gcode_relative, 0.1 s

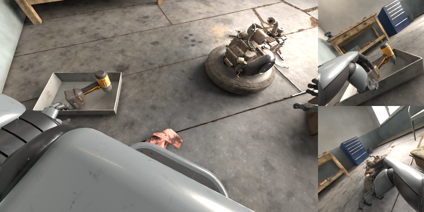R 540 -288 410, 38 86 -33, 92 -38 9, 96, tips 17 -13 122, 29 106 123, 6 107 125, -18 107 121. L 185 568 171, 48 16 -86, -75 -44 -50, 40, tips 17 -19 123, 26 -75 125, 6 -75 125, -15 -75 121. Camera 111 29 756, 46 22 -86, 44 -90 0

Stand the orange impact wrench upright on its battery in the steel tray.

T2 G91 G1 X0.7 Y-0.6 Z-18.0 A0.7 B0.5 C-0.2 S39.8
